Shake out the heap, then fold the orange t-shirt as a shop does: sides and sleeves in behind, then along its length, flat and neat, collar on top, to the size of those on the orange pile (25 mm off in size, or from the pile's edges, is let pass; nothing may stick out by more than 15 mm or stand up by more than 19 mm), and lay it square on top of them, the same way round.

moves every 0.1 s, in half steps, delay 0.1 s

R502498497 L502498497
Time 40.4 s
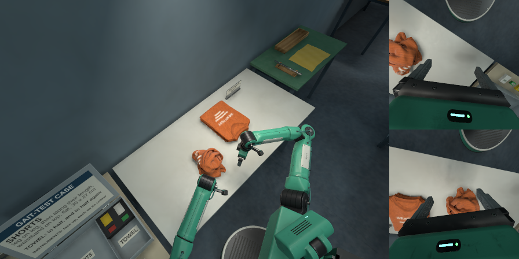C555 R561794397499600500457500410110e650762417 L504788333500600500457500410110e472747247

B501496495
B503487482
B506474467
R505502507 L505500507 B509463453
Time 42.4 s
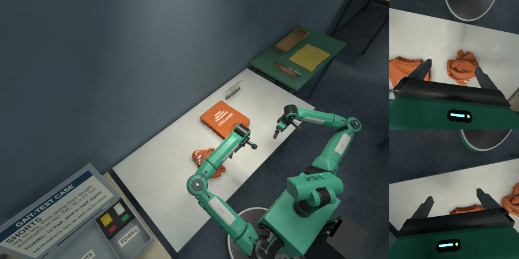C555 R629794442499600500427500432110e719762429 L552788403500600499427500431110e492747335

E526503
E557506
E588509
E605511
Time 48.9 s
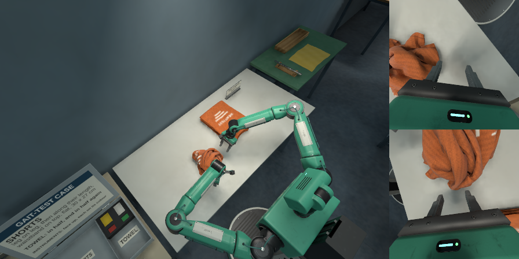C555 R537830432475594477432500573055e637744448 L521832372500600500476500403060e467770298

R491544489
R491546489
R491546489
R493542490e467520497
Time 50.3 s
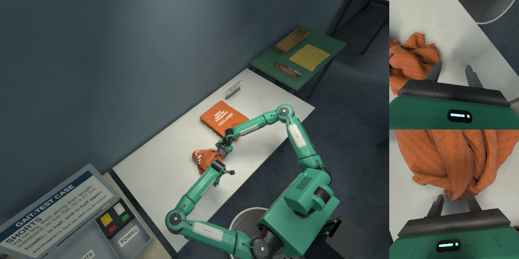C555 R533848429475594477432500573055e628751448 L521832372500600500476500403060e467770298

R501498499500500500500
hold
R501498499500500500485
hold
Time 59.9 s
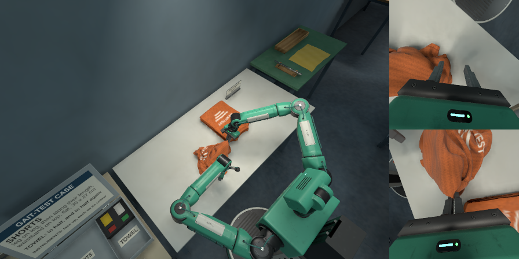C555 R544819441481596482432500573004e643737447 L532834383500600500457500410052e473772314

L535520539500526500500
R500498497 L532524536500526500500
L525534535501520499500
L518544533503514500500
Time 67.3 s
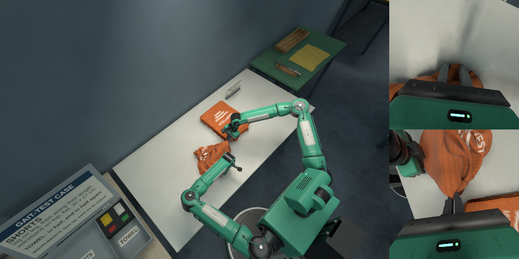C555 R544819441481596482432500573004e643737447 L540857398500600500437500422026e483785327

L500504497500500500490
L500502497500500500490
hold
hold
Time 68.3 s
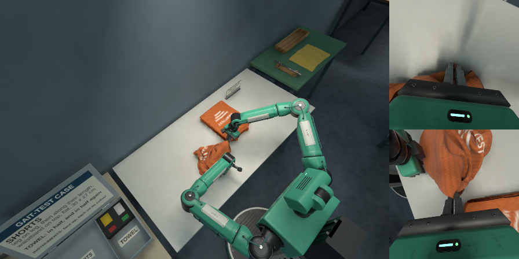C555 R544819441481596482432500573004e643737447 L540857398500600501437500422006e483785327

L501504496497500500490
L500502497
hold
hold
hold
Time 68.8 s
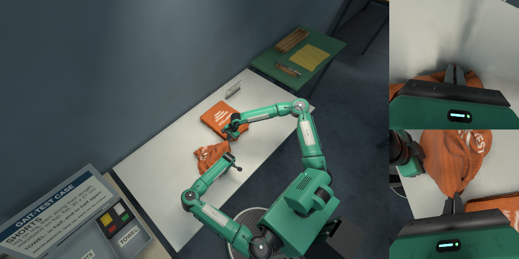C555 R544819441481596482432500573004e643737447 L540857397500600500437500422005e483785328

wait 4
R500496497 L500498497
R500494497 L498492496
R498488496 L498480496
R500484494 L497466494
R501480493 L494456492
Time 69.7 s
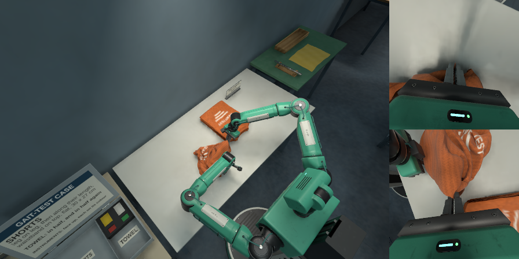C555 R543817440481596482432500573004e643736446 L540853397500600499437499422005e482783327

R500476492 L491448492
R497472492 L488442492
R498468490503500500500e496484493 L486436489501500501500
R500464492506500503500e498476490 L480432486504500504500
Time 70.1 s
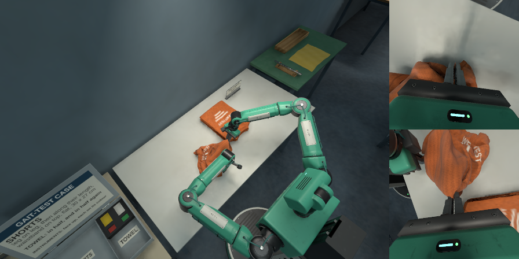C555 R543812439481597483432500573004e644733445 L537841396499600500437500422005e480776324

R500458492507498504500 L471430484506498508500
R500456489509498503500 L464426480506498508500
R500452489510498504500 L455424477506498508500
R500448489510498504500 L447422475507498510500
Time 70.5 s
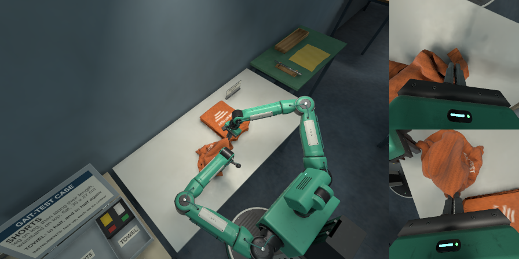C555 R543803438478597489431493572004e646727443 L529825392493600505438500422005e475766317

R500444489510498504500 L443420471509498511500
R501442487513498504500 L441420469509498511500
R501440487513498504500e508466480 L438418469509498511500
R500438489511498505500e506466479 L438414472509498511500
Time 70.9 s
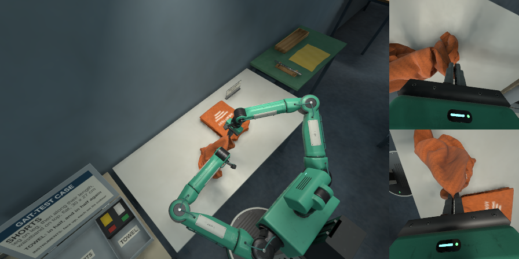C555 R543790435475597497430484570004e649720439 L516807386485598512439501421005e470756304

R501438490511498505500 L443414473509498511500
R501436493514498505500 L447412478509496514500
R501434493517498508500 L451410482509496514500e500454462
R501432493519498509500 L454410482509496514500
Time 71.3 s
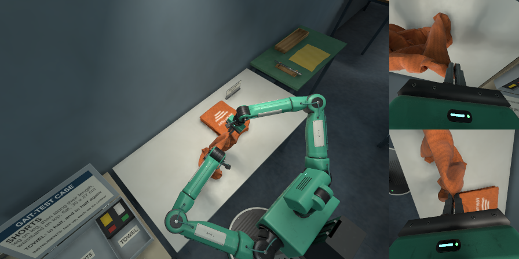C555 R543777434471595507430474567004e652713434 L503788381476595519440501420005e469747293

R500432494520496511500 L456410483509496514500
R500434494519496509500 L459414486509496514500
R500434497519498509500e512472476 L459414486509494514500
R500436497519498509500e511472474 L463418487509494514500
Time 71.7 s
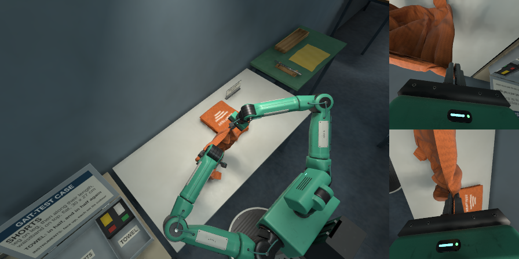C555 R543762433464591520431460560004e656707429 L494769378466591524443501418005e470739286

R500438494516498509500e509476479 L466422487509496514500
R501442496514498508500e508480480 L469426490507496513500
R503448497514498505500 L473434491506496511500
R501454499513500507500 L476442491505496510500
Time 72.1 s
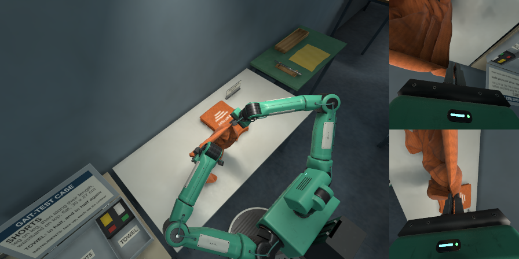C555 R543750432458586529433449554004e659702425 L487753376458586529444501417005e471733282

R503456500511500505500 L477448492506496508500
R503464500510500504500 L481456493504494507500
R504472501509500503500 L484464493503496506500
R506480503 L489474495503496506500
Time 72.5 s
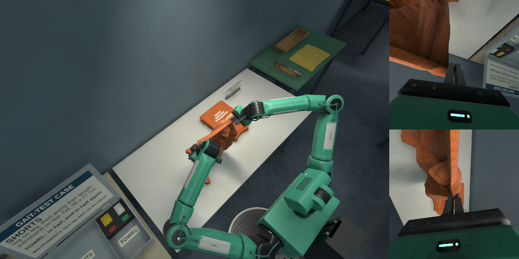C555 R542742431454582534435443550004e660700422 L483743376454583531445501416005e473730280

R506488503503500500500 L493484496
R504494504 L496494496
hold
R506500503
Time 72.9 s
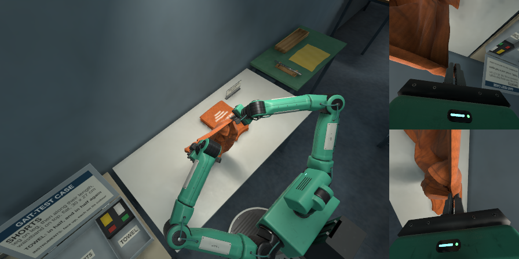C555 R542740431453582534435442549004e660700422 L482741376453582532446501416005e473729280

hold
hold
R507496504e496492496 L498496496e501492499
R507488504e496484496 L498488496e501484499
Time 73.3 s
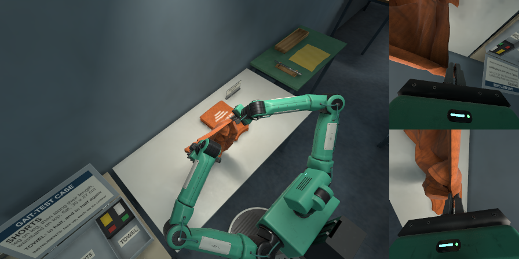C555 R542740431453582534435442549004e660699422 L482741376453582532446501416005e473729280

R506480503e494478500 L498478496e499480501
R506474503e494472503 L498472496e499474504
R506466503501502499500e494466503 L498466496e499466501
R507458504e496462502 L498460496e500462503
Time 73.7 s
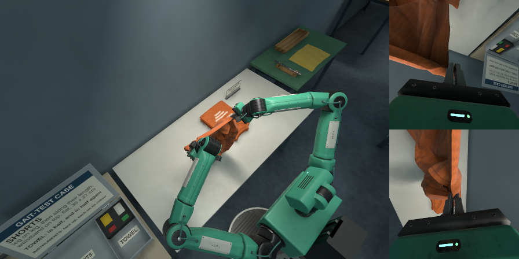C555 R542734431453582534435442549004e660693422 L482735376453582532446501416005e473722280

R507452504e494460500 L497452494e500458503
R507450504e494458500 L497448494e502456504
R506452503e494458500 L498452496e502456504
R506458503e494460500 L498458496e500460503
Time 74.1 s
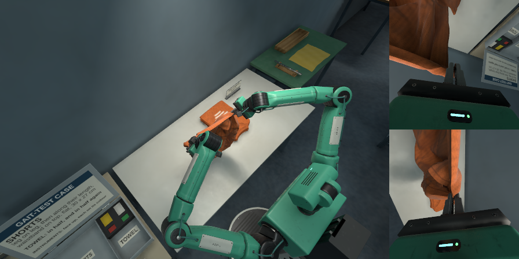C555 R542723431453581534435442549004e660683421 L482724376453582532446501416005e474712280

R506462503e496462502 L498460496e500462503
R507462504e496462502 L497462497e499464501
R507460504e496462502 L498460496e500462503
R506462503e496462502 L497462494e499464501
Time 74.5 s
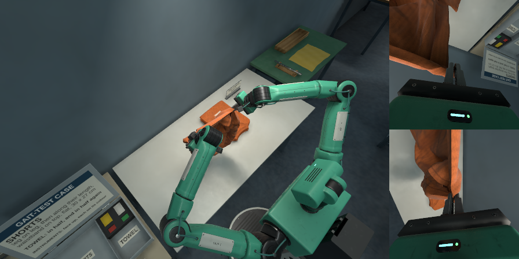C555 R542714431453581534435442549004e660675421 L482715376453582532446501416005e474704280

R506460503e496460502 L497458494e500462503
R507462501e496462502 L498460496e500462503
R509464503e496464502 L498462496e500464503
R507464504e496464502 L498464496e500466503
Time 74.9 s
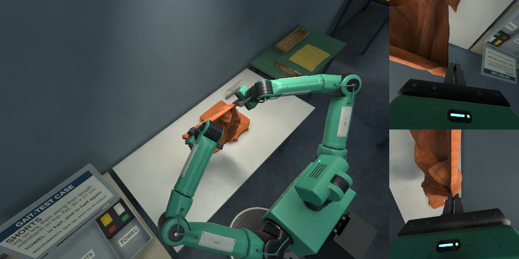C555 R542705431453581534435442549004e660666421 L482706376453582532446501416005e474695280

R507462504e494464503 L497462497e499464501
R506462503e494462503 L496462496e499464501
R506464503e496462502 L497464494e499464501
R506460503e496460502 L498460496e500462503
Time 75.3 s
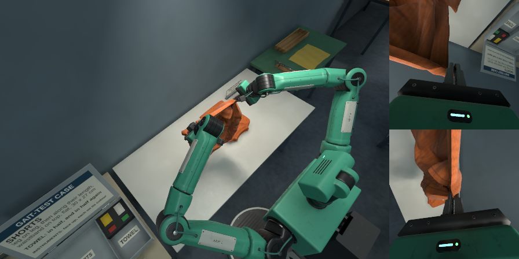C555 R542697431453581534435442549004e660657421 L482698376453582532446501416005e474686280

R507462501e496460502 L498460496e499462504
R509460503e496460502 L498460496e500462503
R507460504e496462502 L497460494e500462503
R507462504e494462503 L497460494e499462501
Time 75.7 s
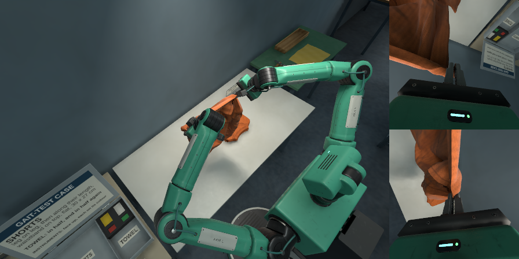C555 R542688431453581534435442549004e660648421 L482689376453582532446501416005e474677280

R506460503e494460503 L498458496e500460503
R506460503e496460502 L498460496e499462504
R507460501e494460500 L498460496e500462503
R509462503e496462502 L497462494e500462503
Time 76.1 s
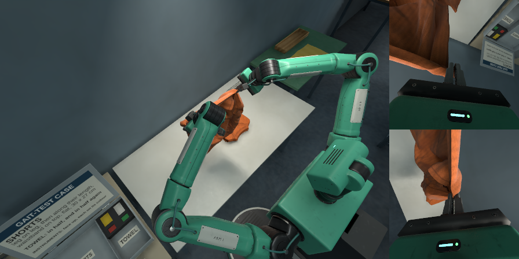C555 R542679431453581534435442549004e660639421 L482680376453582532446501416005e474668280

R507460504e494462503 L497460494e500462503
R506460503e494462503 L498460496e499462504
R506462503e494460500 L498460496e499462504
R507466504e496460502 L498464496e499464501
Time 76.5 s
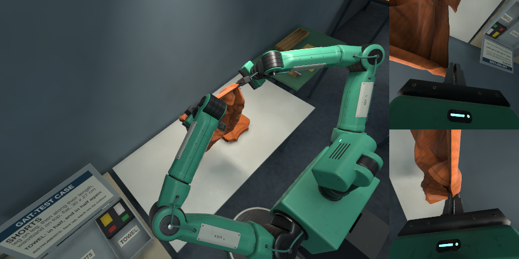C555 R542670431453581534435442549004e660630421 L482671376453582532446501416005e474659280

R509472503e496462504 L498472496e497466500
R507480501e494474503 L498480496e499476501
R506488503e494488503 L497488494e499490501
hold
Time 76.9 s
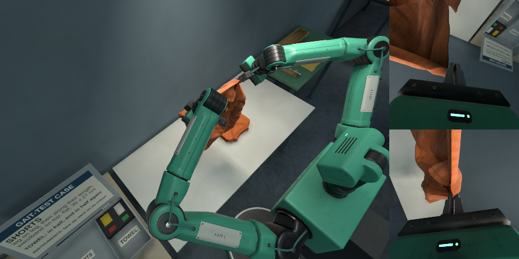C555 R542665431453581534435442549004e660624422 L482666376453582532446501416005e473654280

hold
R507500504
hold
hold
hold
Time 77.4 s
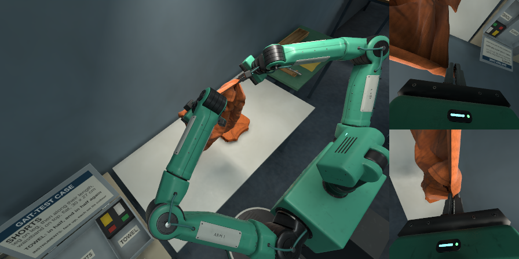C555 R542665431453581534435442549004e660624422 L482666376453582532446501416005e473654280

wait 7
R504500501 L501500499
R501500499 L503500500
R501500499 L503500500
R501500499 L503500500e506488503
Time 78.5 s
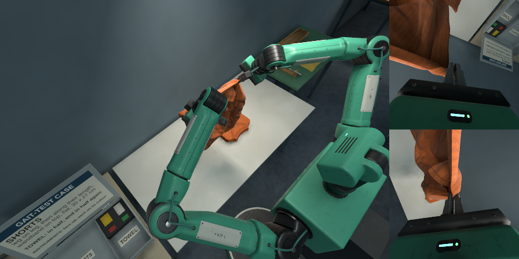C555 R541665431453582535435442549004e660624421 L483666376452582532446501416005e473654280

hold
hold
L501500496
hold
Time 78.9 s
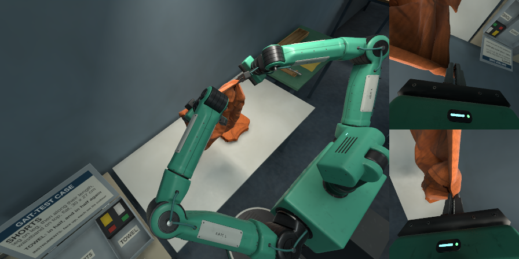C555 R541665430454582535435442549004e659624421 L483666376452582531446501416005e474652280

R504500501
hold
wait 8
R503498497500500500500
hold
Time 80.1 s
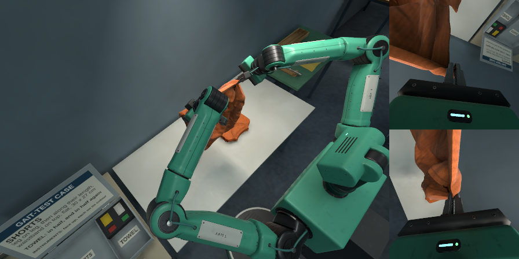C555 R541665430453581534435442549004e659624421 L483666377452582531446501416005e474652280

hold
hold
R504500501501500499540
R506500503501502499540
